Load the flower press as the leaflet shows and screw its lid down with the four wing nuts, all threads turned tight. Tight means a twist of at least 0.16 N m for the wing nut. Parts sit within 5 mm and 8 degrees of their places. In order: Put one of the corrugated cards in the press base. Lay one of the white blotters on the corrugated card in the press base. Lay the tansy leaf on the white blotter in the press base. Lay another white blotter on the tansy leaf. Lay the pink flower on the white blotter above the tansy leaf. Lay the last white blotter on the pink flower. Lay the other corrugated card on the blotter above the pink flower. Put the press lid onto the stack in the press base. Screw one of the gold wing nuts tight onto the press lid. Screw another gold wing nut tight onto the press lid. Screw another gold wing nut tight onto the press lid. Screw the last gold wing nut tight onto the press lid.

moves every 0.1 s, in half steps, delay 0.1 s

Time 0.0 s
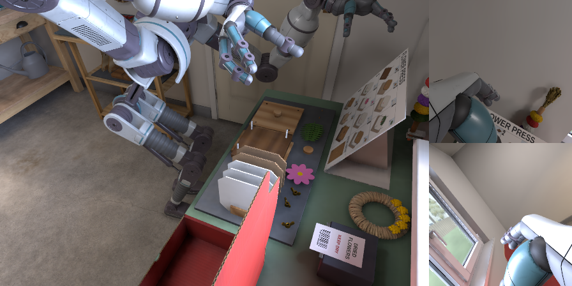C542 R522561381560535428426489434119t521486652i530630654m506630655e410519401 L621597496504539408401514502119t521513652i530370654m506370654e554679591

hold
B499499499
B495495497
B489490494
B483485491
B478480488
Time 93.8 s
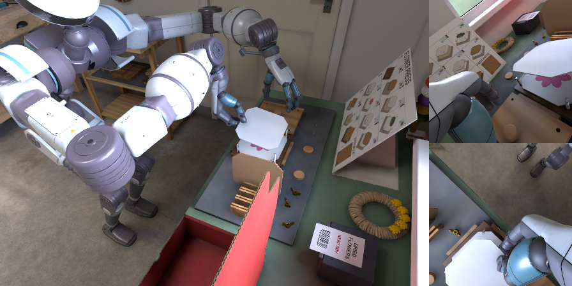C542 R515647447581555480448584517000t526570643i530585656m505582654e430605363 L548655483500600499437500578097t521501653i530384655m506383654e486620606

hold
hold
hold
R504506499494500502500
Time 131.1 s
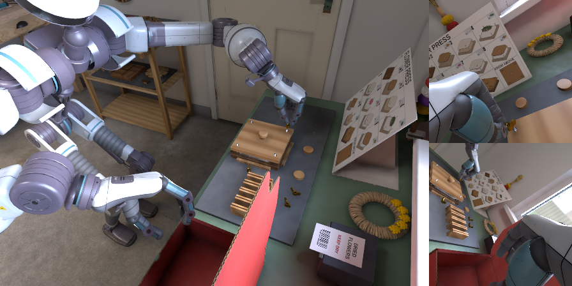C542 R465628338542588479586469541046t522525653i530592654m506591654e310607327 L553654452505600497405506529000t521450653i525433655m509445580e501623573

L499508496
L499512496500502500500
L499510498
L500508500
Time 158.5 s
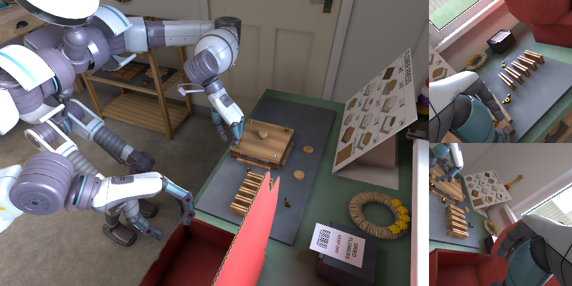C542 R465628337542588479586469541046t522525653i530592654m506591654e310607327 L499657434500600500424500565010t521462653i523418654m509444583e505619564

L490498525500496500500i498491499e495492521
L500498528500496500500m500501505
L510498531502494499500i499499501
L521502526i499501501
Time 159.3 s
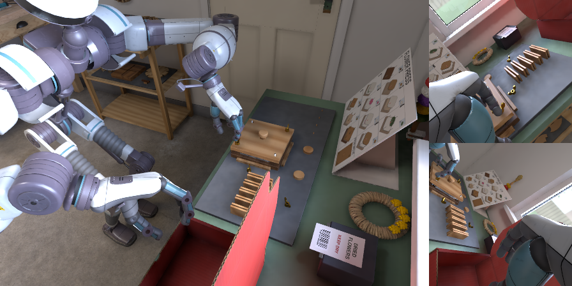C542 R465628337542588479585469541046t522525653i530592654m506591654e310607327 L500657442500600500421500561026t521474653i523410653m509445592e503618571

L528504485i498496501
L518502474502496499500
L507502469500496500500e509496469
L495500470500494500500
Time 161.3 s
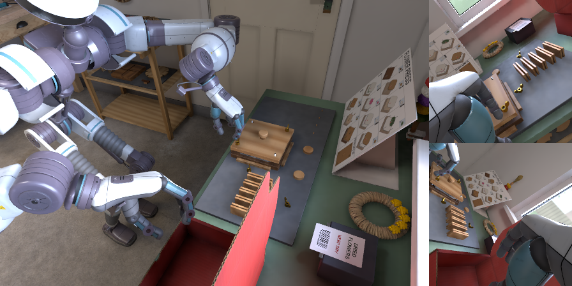C542 R465628338542588479585469542046t522525653i530592654m506591654e310607327 L501657443500600500413500549022t521473653i523417654m509445592e504619567

L522502479i497492501
L511502472500496500500i497491501
L504502471500496500500i497492500
L498502477i498495500
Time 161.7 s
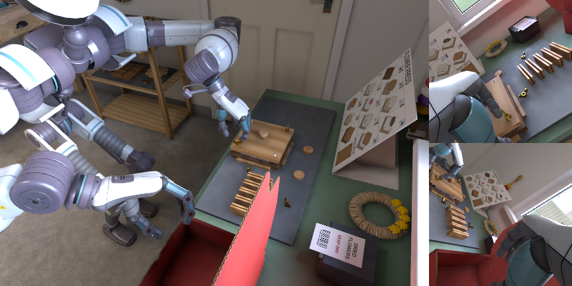C542 R466628338542588479586469542046t522525653i530592654m506591654e311607327 L505657439500600500411500546025t521473653i522411654m509445592e505619563

Le503492490
hold
L498498501500500500500i499502500
hold
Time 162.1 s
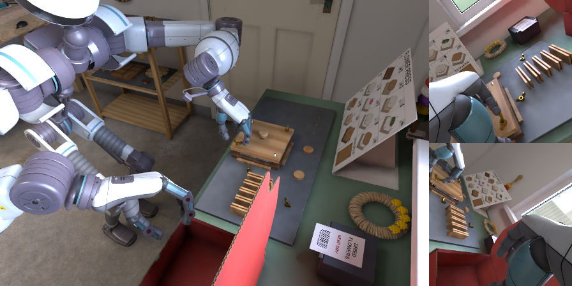C542 R466628338542588479586469541046t522525653i530592654m506591654e311607327 L505658436500600500411500545028t521473653i521405655m509445592e505618560

L496500495i499504500
L490500485i499505500
L481500479500498500500
L473500480i500506499
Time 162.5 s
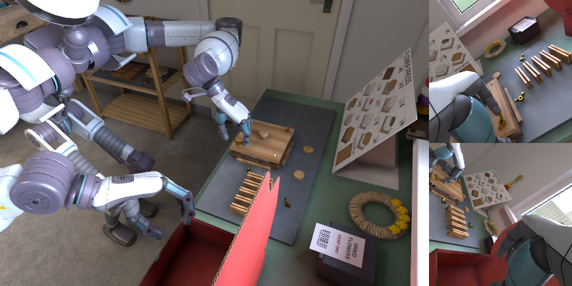C542 R466628338542588479586469542046t522525653i530592654m506591654e311607327 L504658435500600500410500544028t521474653i521406655m509445592e506619559

L472500487500498500500
L471500498500498500500i500505499
L475500507
L479500517500498500500
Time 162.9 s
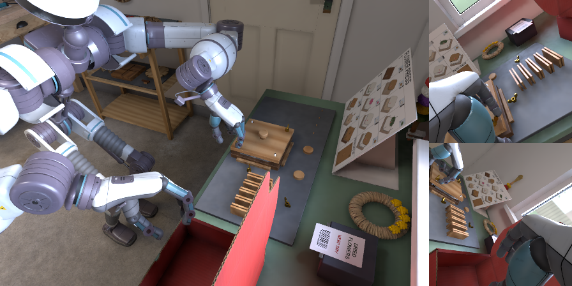C542 R465628337542588479586469541046t522525653i530592654m506591654e310607327 L499658433500600500410500543026t521474653i522409655m509445592e506619554

L485500523500498500500
L494500528i499505499
L503500529502498499500
L511500528502496499500e497492525
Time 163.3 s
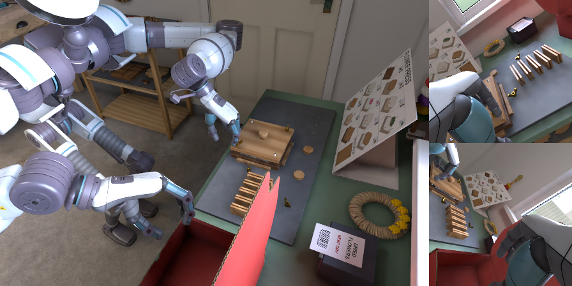C542 R465628337542588479586469541046t522525653i530592654m506591654e310607327 L496658436500600500409500542026t521474653i522409655m509445592e506620557

L520500524i499502500e496494529
L527500520501496502500e496496527
L530502512i498497501e496498519
L531504503500496500500i498495501e498498507
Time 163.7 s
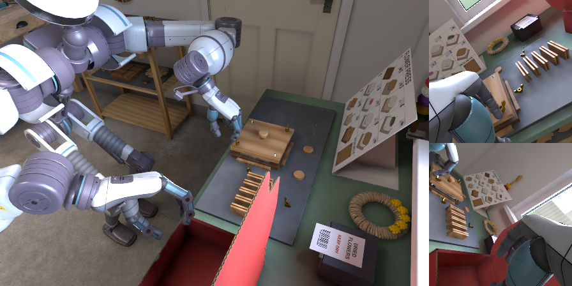C542 R465628338542588479585469541046t522525653i530592654m506591654e310607327 L499657441500600500409500541023t521474653i523416654m509445592e505619562

L527504492500496500500i498493501e502498493
L521502483i498493501
L516502475500498500500i498492500
L507500469500498500500i498493500
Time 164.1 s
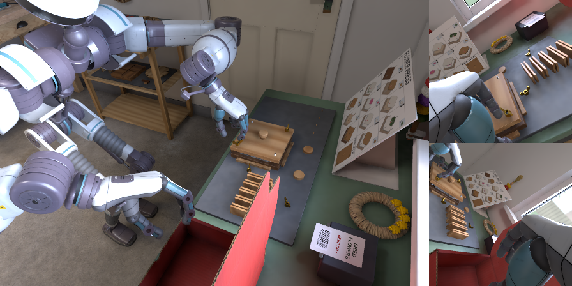C542 R465628338542588479586469542046t522525653i530592654m506591654e311607327 L504658440500600500408500539024t521473653i522413655m509445593e505619562

L497500469500498500500
L489500470500498500500
L480500476500498500500
L473500480500498500500i499503500
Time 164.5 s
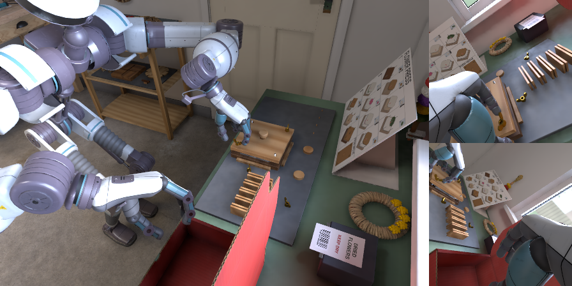C542 R466628338542588479586469541046t522525653i530592654m506591654e311607327 L504658435500600500407500537028t521473653i521405655m509445593e506619556

L472500489i499505500
L471502498500498500500i500508499
L474502510i500508499e500496500
L479500519500496500500i500504499
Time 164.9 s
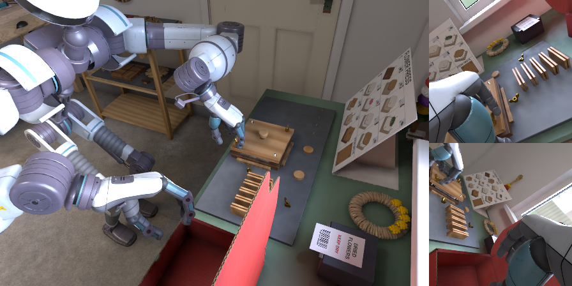C542 R465628337542588479586469541046t522525653i530592654m506591654e310607327 L499658432500600500407500536027t521474653i521407655m509445592e507620551

L487498522i500502500
L495500526500498500500
L504500526500498500500
L511500528
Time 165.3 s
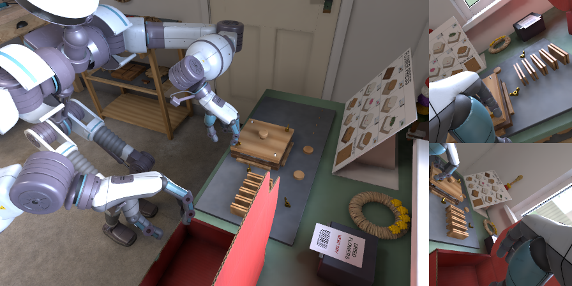C542 R465628338542588479586469541046t522525653i530592654m506591654e310607327 L496658436500600500406500534025t521474653i522411655m509445592e506620554

L518500523500498500500
L525502520502496499500i499499500
L528502513i499497500
L531504503501496502500
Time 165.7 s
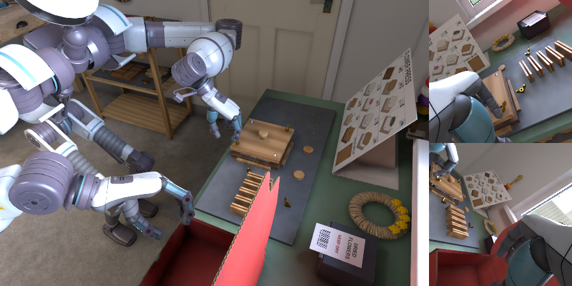C542 R465628337542588479585469541046t522525653i530592654m506591654e310607327 L498657440501600500406501533024t521474653i523414654m509445592e505620559

L529504491i499494501
L523504481500496500500e504494483
L513502473i499494501
L503500469
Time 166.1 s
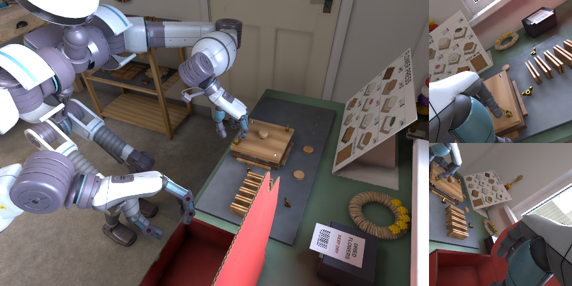C542 R466628338542588479586469542046t522525653i530592654m506591654e311607327 L504658440500600500405500531025t521473653i522411655m509445593e505620559

L501500474500498500500
hold
L500500496
Li500502500
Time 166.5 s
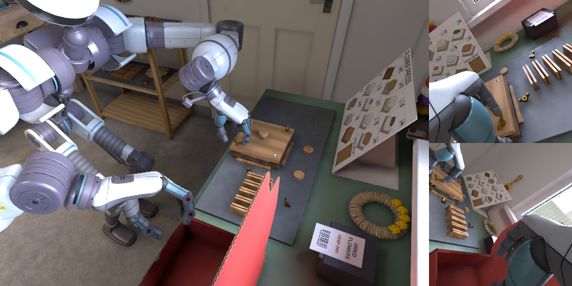C542 R465628338542588479586469541046t522525653i530592654m506591654e311607327 L504658435500600501404500529027t521473653i521407655m509445593e506619554

hold
L499500498500502500500t500498500i500502499
L499500498499508498500t500495500
L500502500499514498500t500491500
L503502501499518496500t500489500i500501500
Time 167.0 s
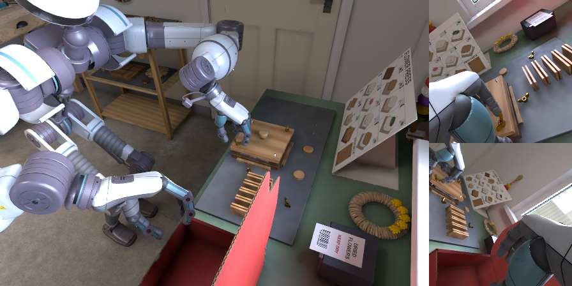C542 R466628338542588479586469541046t522525653i530592654m506591654e310607327 L504658435500600500405500531025t521472653i522408655m509445593e506620554

L504502500499520496500t500490500i500500501
L504502499497522497500t500497500i500501500
L504502499497520497500t501501499i501505499m500500499
L504502500497520497500t501493498i502514498m500500496
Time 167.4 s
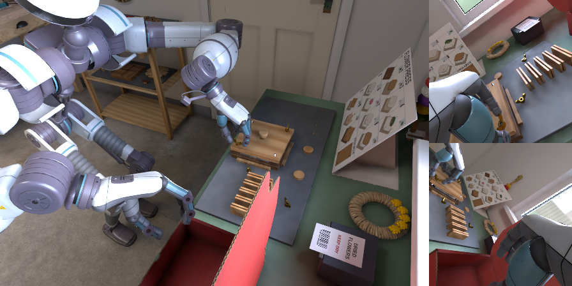C542 R465628338542588479586469541046t522525653i530592654m506591654e310607327 L505658435503600500410503544014t521461653i522407655m509445592e505620558

L504500500497520497500t501487496i502518497e495494526
L504500500497520497500t501486496i502517497m500500496
L504500499497520497500i502514497m500500496
L504500499497520499500t500495499i501506499m500500496
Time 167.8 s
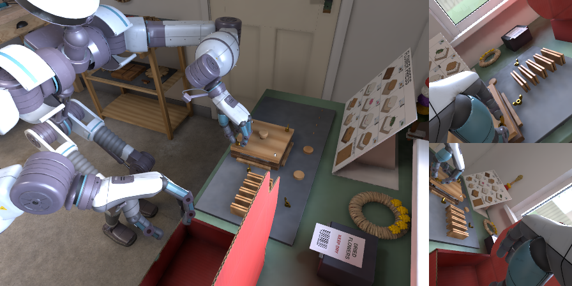C542 R466628338542588479586469541046t522525653i530592654m506591654e310607327 L506659435505600497417506556000t523453650i523421653m509445588e505619564

L506500498497520499500t500500501i500500501m500500496
L504500499497524499500m500500496
L504502499499528498500i499498500m500500496
L504504500500530500500t499500500i499497500
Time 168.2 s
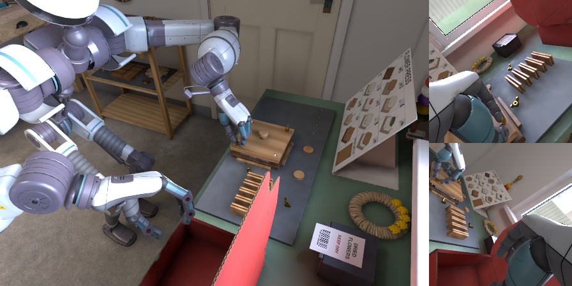C542 R465628338542588479585469542046t522525653i530592654m506591654e310607327 L507658434506600495427508567000t523453651i524423654m509445583e503620568

L503504501498532501500t499500500m500500501e491494527
L502504499498532501500m500500503
L504502500498532501500m500500504
L504504500501532502500t498497500i500503500
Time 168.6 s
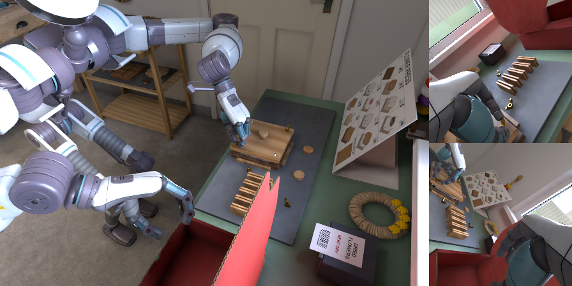C542 R465627338542588479585469542046t522525653i530592654m506591654e310607327 L507658434505600494443508582002t524455652i523419654m509445583e502619573

L504504500501532502500t498496499m500500501
L504504499500530500500t498496499i501505499
L504504500498530501500t499495498i501505498m500500499
L504504500499532503500t499493498i501506498m500500498e497494510
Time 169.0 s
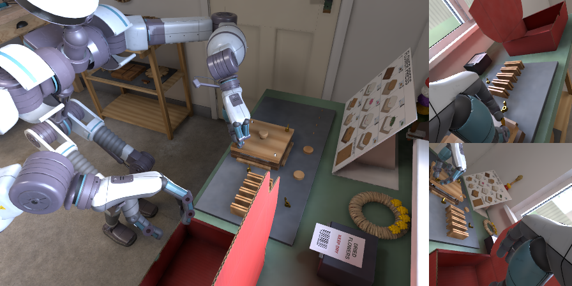C542 R465628338542588479585469541046t522525653i530592654m506591654e310607327 L507658434504600493462508592001t524455652i523421654m509445585e501618576

L504504499499532503500i500504499
L504502499500532500500t499496499i500501500
L504504499500532500500t498498500i499497501m500500501
L503504497501532502500m500500502
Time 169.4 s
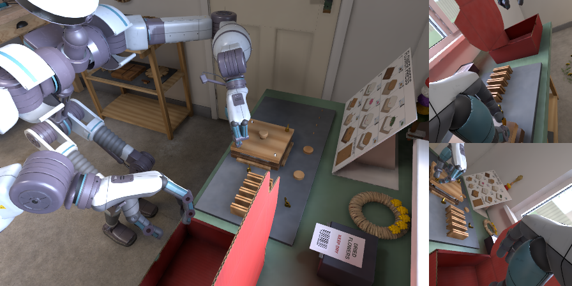C542 R465628338542588479585469542046t522525653i530592654m506591654e310607327 L507658434502600492483508598000t524454652i524424653m509445583e501618577

L503504497501532502500m500500503
L503504497501532502500t498498499i500501500
L504504499500530500500e504504488
L503504497500520500500
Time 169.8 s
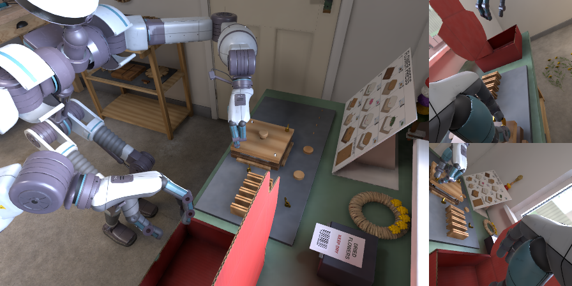C542 R465628338542588479586469541046t522525653i530592654m506591654e310607327 L507658434500600493505507600001t524455652i523421654m509445586e501619575

hold
Lt497497500i500501500
hold
Lt497496499i500501500m500500499
L502502499
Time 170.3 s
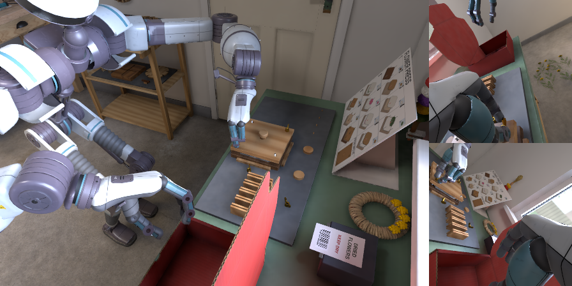C542 R465627338542588479585469542046t522525653i530592654m506591654e310607327 L507658434500600492514507599000t525455653i524423654m509445586e502619574

hold
hold
Lt497496499i500502500
Lt497497499
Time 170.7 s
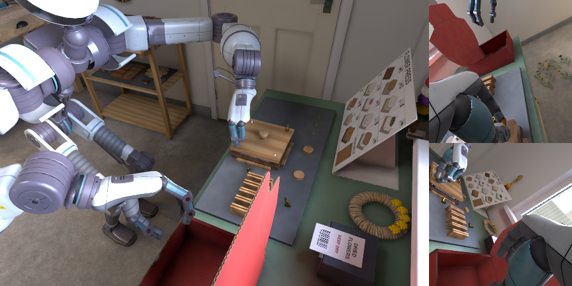C542 R465628338542588479586469541046t522525653i530592654m506591654e310607327 L507658434499600493514507599000t525454652i524423654m509445585e502619574

Lt497503500i500497500m500500502
Lt497513501i499491501m500501505
Lt497518501i498487501
Lt497518501m499501505
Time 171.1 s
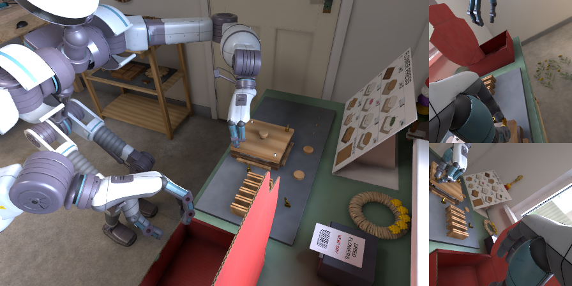C542 R465628338542588479586469541046t522525653i530592654m506591654e310607327 L507658434499600492514508599004t524458653i524421654m509446587e502619574

Lt499510500m499500503
Lt500506500m500499503
hold
Lt500501500
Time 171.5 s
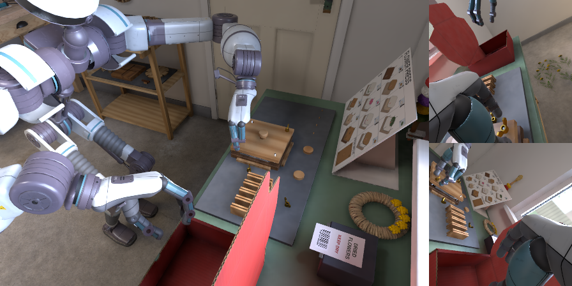C542 R465628338542588479586469541046t522525653i530592654m506591654e310607327 L507658434499600493514507599025t521474653i522411655m508446592e502619574

Lt500499500
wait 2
L500486500
L500474500500498500500
L499468498500490500500
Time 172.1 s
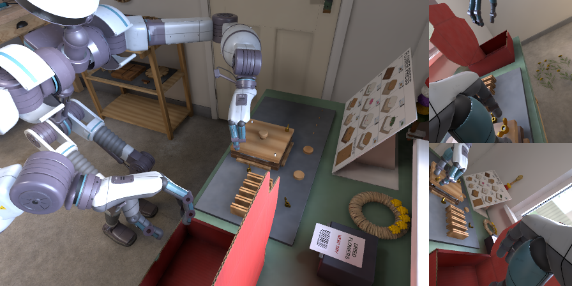C542 R466628338542588479586469541046t522525653i530592654m506591654e310607327 L507657434499600493514507599025t522474653i522410655m509446593e502619574

L497476499501478502500
L496486500503462501500
L494494502503448501500
L494498502503442501500e500482504
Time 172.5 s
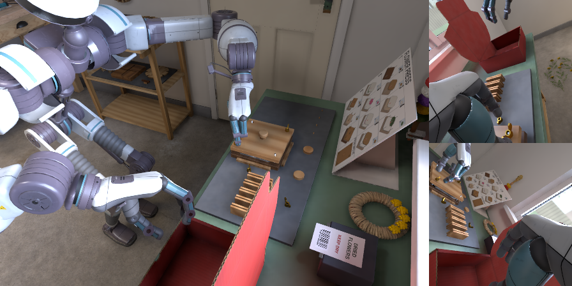C542 R466628338542588479586469541046t522525653i530592654m506591654e310607327 L507653434500600494494506600025t522473653i522410655m509446593e502616575

L494500502503440501500
L494500500503440501500
L496498500504440500500
L496498500504440500500e512488463
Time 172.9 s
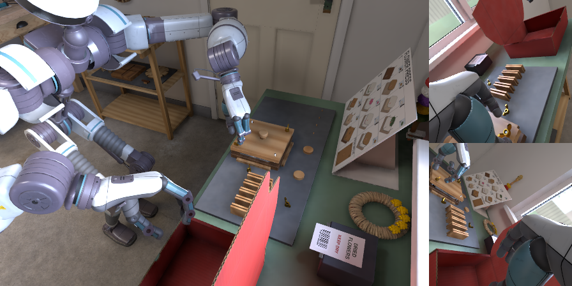C542 R465628338542588479586469541046t522525653i530592654m506591654e310607327 L506653434500600495454504589025t522473653i522410655m509446593e502613575

L496498500504440500500
L494500500504440500500
L494500500504442500500
L496500500504444500500e514490441
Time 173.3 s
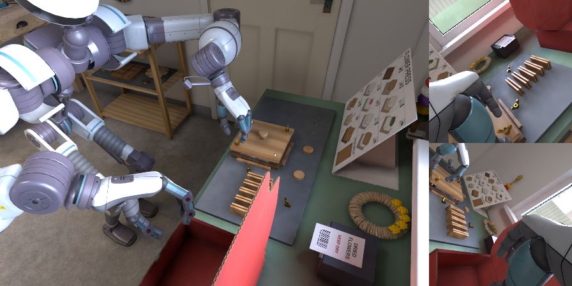C542 R465628338542588479586469541046t522525653i530592654m506591654e310607327 L505652435500600498422502563025t522473653i522410655m509446593e504612567

L496498501504446500500
L496498500504458500500
L496500500504470500500
hold
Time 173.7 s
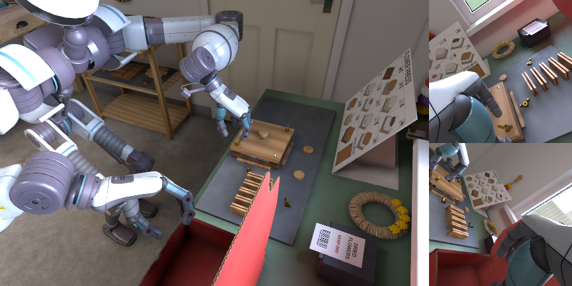C542 R465628338542588479586469541046t522525653i530592654m506591654e310607327 L504652435500600499406500534025t522473653i522410655m509446593e507611557

hold
L501500502502500499500
hold
hold
L490502512
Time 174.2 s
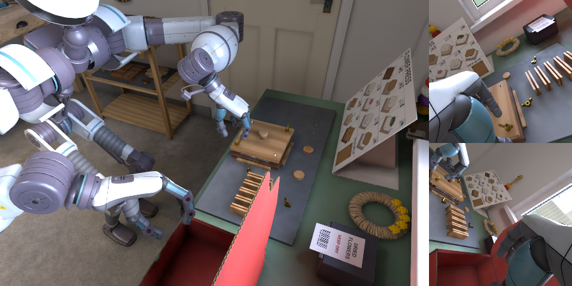C542 R465628338542588479586469542046t522525653i530592654m506591654e310607327 L504652435500600500405500530025t522473653i522410655m509446593e507611554

L480502527
L475510535e496500527
L477520535
L485530523
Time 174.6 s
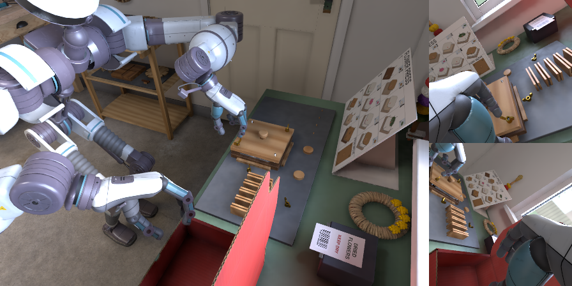C542 R465628338542588479585469542046t522525653i530592654m506591654e310607327 L501652439501600500405500530025t522473653i522410655m509446593e506611557

L495530508
L500522500
hold
hold
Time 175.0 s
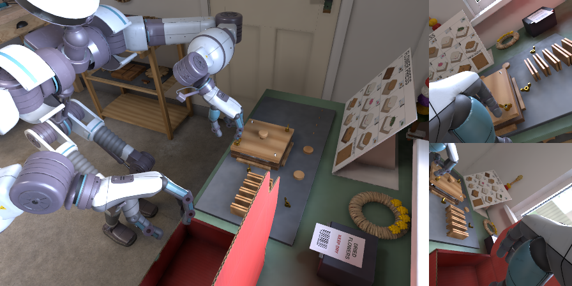C542 R466628338542588479586469541046t522525653i530592654m506591654e310607327 L499658442500600500405500530025t522473653i522410655m509446593e506614560

hold
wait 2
L506500498
L509500496
L512500498
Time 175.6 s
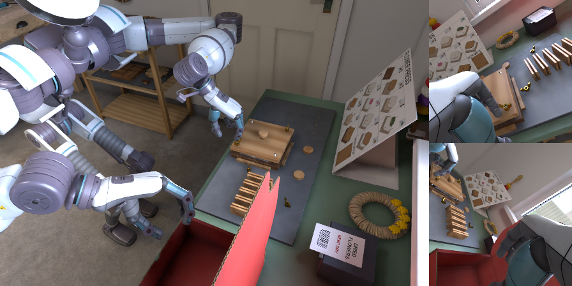C542 R465628338542588479586469541046t522525653i530592654m506591654e311607327 L500658442500600500405500530025t522473653i522410655m509446593e506614560

L512500498
L514500497
L512500493
L510500492i500497500
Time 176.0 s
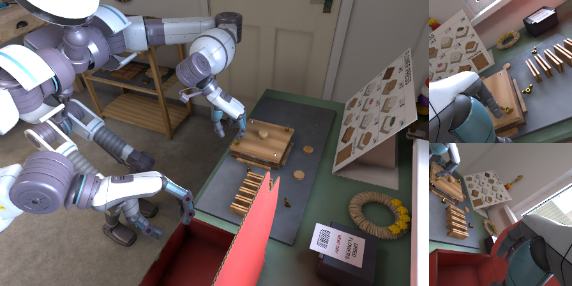C542 R465628338542588479586469542046t522525653i530592654m506591654e311607327 L502658441500600500405500530024t522473653i522413655m509446593e506614560

L506502489
L506502489
L506500489i500497500
L504500488e501492487
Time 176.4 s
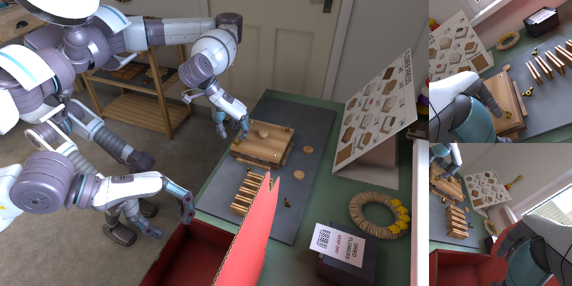C542 R465628338542588479586469541046t522525653i530592654m506591654e311607327 L503658440500600500405500530025t522473653i522412655m509445593e506614559

L501500487
L499500485
L499502487
L499500487
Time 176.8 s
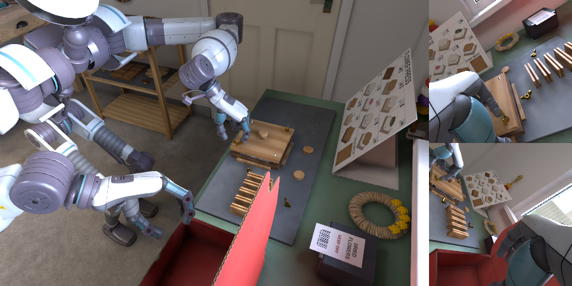C542 R465628338542588479586469541046t522525653i530592654m506591654e310607327 L504658437500600500404500530026t522473653i522409654m509445593e506613557

hold
L498500494
L499500498i500501500
hold
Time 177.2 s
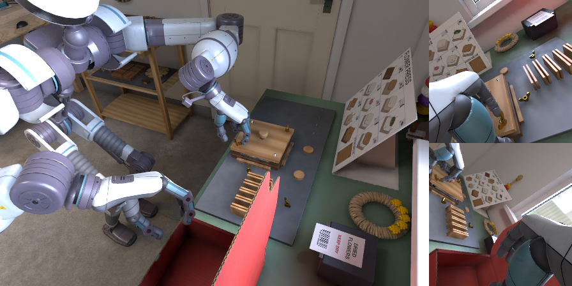C542 R466628338542588479586469542046t522525653i530592654m506591654e310607327 L504658436500600500404500530026t522473653i522409654m509445593e507613555

hold
L500502500499508498500t500497500i500502500
L502502499499514496500t500493500i501506500
L502504499499520496500t500490500i501509500
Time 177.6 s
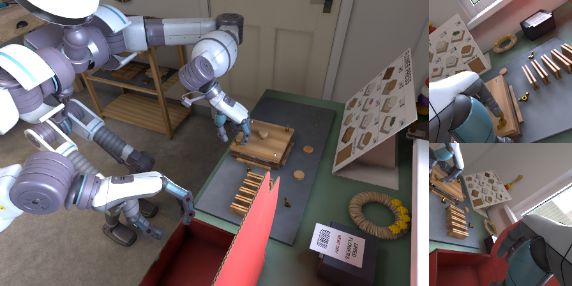C542 R465628338542588479586469541046t522525653i530592654m506591654e310607327 L504658436501600500405501533024t522472653i522410655m509445593e507614555

L504502499499520496500t500489500i502511500
L504502500497520499500t499490500i500502500
L504502499497520499500t500501499i500502499
L504502499497522497500t501499498i501506498m500500497e494498530
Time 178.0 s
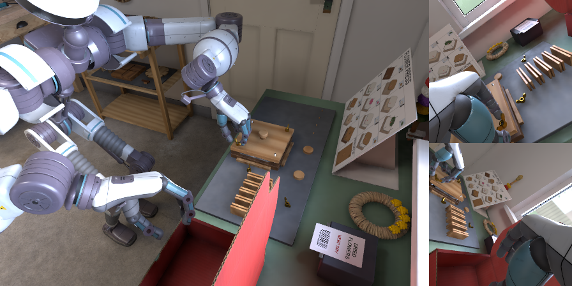C542 R466628338542588479586469541046t522525653i530592654m506591654e310607327 L505658435503600499411503545009t521460653i523415655m509445593e506614560

L504502499497520497500t501495497i502512497m500501496
L504500499497520497500t501489497i502514497
L501500497497520497500i502512497m500500496
L502500499497520497500t501493498i502511497m500500496
